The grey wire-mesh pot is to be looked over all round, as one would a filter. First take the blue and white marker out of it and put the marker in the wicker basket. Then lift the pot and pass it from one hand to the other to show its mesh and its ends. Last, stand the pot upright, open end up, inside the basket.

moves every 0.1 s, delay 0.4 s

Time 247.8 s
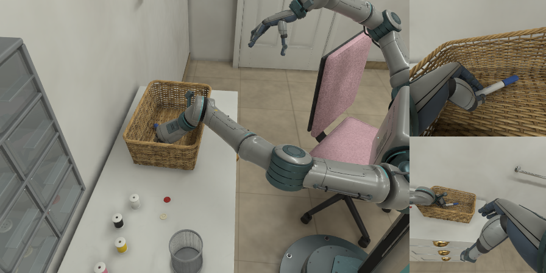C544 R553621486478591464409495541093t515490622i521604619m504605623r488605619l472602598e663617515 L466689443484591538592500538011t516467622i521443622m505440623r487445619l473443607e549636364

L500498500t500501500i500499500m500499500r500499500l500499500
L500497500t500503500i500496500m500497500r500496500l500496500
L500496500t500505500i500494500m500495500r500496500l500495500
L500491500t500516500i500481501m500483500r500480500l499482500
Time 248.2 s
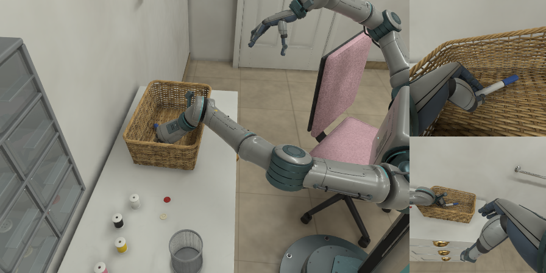C544 R553621486478591464409495541093t515490622i521604619m504605623r488605619l472602598e663617515 L466690443484591538592500538011t516467622i521442622m504440623r487445619l473443607e549636364

L500484500t499526500i500470501m500477500r500473501l499473497
L500472500t500532500i501463497m500471501r501468502l497467493e501493499
L500462500t500525500m500473500r500469500l500476493e502490500
L500454499t500517499i500486496m500480499l501487495e503485502
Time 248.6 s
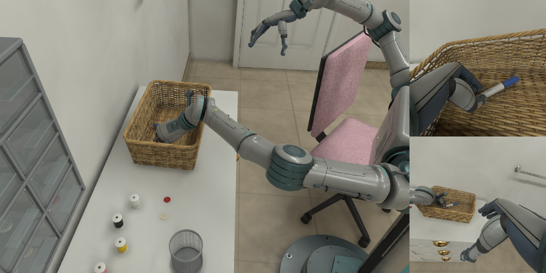C544 R553621486478591464409495541093t515490622i521604619m504605623r488605619l472602598e663617515 L466689443484591538592500538015t516469622i521440622m504438623r487443619l473441608e549636364

L501449499r500488498l501492496e504482504
L502448495i500498499r500495499e505481500
L504452488501499501500e504482491
L507464473503497502500t500501500
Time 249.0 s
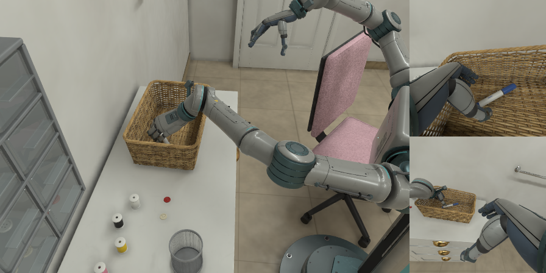C544 R553621486478591464409495541093t515490622i521604619m504605623r488605619l472602598e663617515 L466680443484591538592500538075t515498623i521405622m504411624r488412622l471410604e550632364

L511478459504496502500
L513493450505496503500
L514502447506496503500e509507438
L515506447505496503500e512513442
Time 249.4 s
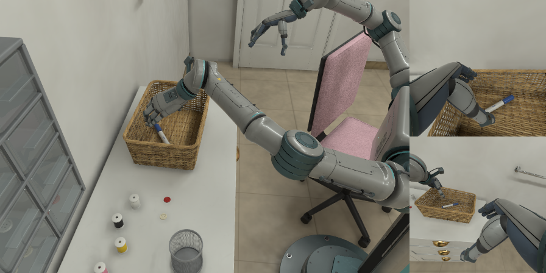C544 R553621486478591464409495541093t515490622i521604619m504605623r488605619l472602598e663617515 L467655440484591538592500539093t515509622i521397619m504396623r487395620l472399599e552624362

L515506448505495503500
L515506447505495503500
L515506448506495503500
L515506448506495502500
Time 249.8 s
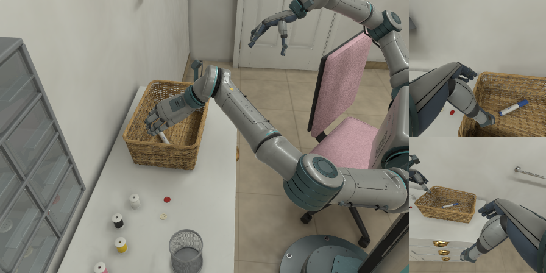C544 R553621486478591464409495541093t515490622i521604619m504605623r488605619l472602598e663617515 L472650420477587544590502544093t515510622i521396619m504395623r487394620l471399599e554623339

L514506449505496502500
L514506449505496503500
L514505449505495503500
L515505447505495503500
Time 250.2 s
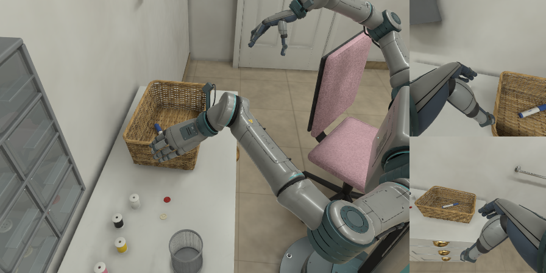C544 R553621486478591464409495541093t515490622i521604619m504605623r488605619l472602598e663617515 L478652398468582549586503551093t515510622i521396619m504395623r487394620l471399599e563630316

L514505448505495503500
L514505449505495503500
L514506449505496503500e541527484
L514508449505496503500
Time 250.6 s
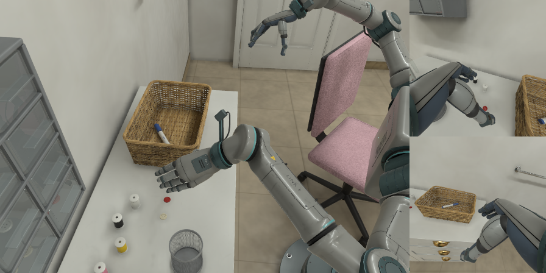C544 R553621486478591464409495541093t515490622i521604619m504605623r488605619l472602598e663617515 L484654375462576553582502557093t515510622i521396619m504395623r487394620l471399599e577641299

L514510450504496503500
L512513457503497502500
L510517465502498501500
L507516474
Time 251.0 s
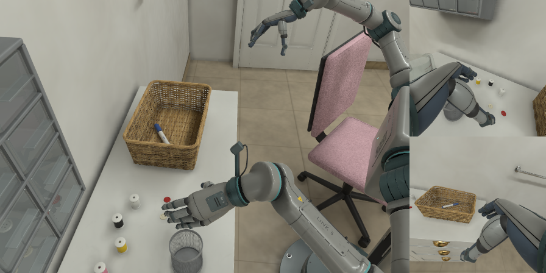C544 R553621486478591464409495541093t515490622i521604619m504605623r488605619l472602598e663617515 L490655353454569556578501563093t515510622i521396619m504395623r487394620l471399599e595654290

L504511482501499500500
L502506491
hold
hold
